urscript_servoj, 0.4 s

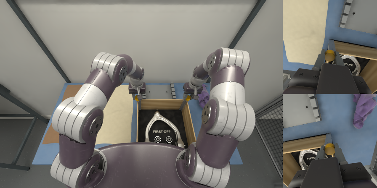R joints 15 35 31 82 1 32 -15, 469 -296 175, -1 1 -100, 0 -100 -1, 32. L joints -22 36 34 74 0 36 22, 470 24 176, -1 1 -100, 0 -100 -1, 32. Torso joints 826. Base. Head 0 56. Camera 15 -1 889, 56 0 -83, 0 -100 0
servoj([0.2578, 0.6134, 0.5353, 1.4384, 0.0117, 0.5616, -0.2694]) # right
rq_move(168) # right
servoj([-0.3831, 0.6253, 0.6004, 1.2877, -0.0026, 0.6359, 0.3879]) # left
rq_move(167) # left
set_torso([0.826])
set_base([0.000, 0.000, 0.0000])
set_head([0.0004, 0.9766])

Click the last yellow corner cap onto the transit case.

servoj([0.2566, 0.6302, 0.5413, 1.4309, 0.0118, 0.5466, -0.2684]) # right
rq_move(255) # right
servoj([-0.3842, 0.6429, 0.6045, 1.2785, -0.0025, 0.6226, 0.3889]) # left
rq_move(193) # left
